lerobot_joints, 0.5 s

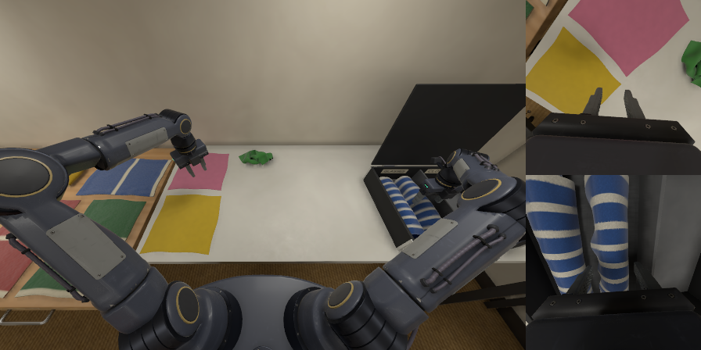R joints 47 42 4 53 -24 66 -39, 442 -667 82, 0 -14 -99, 1 -99 14, 75. L joints 26 30 40 87 -42 72 64, 516 253 182, 9 0 -100, 64 -76 6, 40. Torso joints 496. Base. Head 0 49. Camera 51 -1 687, 66 0 -75, 0 -100 0
{"right_j1.pos": 46.7, "right_j2.pos": 42.3, "right_j3.pos": 3.7, "right_j4.pos": 53.1, "right_j5.pos": -24.4, "right_j6.pos": 66.0, "right_j7.pos": -38.6, "right_grip.pos": 69, "left_j1.pos": 25.9, "left_j2.pos": 30.3, "left_j3.pos": 40.0, "left_j4.pos": 87.0, "left_j5.pos": -41.9, "left_j6.pos": 72.3, "left_j7.pos": 63.6, "left_grip.pos": 36, "t1.pos": 495.5, "forward.pos": 0.0, "left.pos": 0.0, "turn_left.pos": 0.0, "pan.pos": 0.1, "tilt.pos": 48.7}

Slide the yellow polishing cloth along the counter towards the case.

{"right_j1.pos": 42.4, "right_j2.pos": 29.5, "right_j3.pos": 6.0, "right_j4.pos": 68.0, "right_j5.pos": -26.7, "right_j6.pos": 66.8, "right_j7.pos": -33.5, "right_grip.pos": 66, "left_j1.pos": 25.9, "left_j2.pos": 30.2, "left_j3.pos": 40.0, "left_j4.pos": 86.9, "left_j5.pos": -41.9, "left_j6.pos": 72.3, "left_j7.pos": 63.6, "left_grip.pos": 36, "t1.pos": 495.0, "forward.pos": 0.0, "left.pos": 0.2, "turn_left.pos": 0.0, "pan.pos": -0.1, "tilt.pos": 48.7}
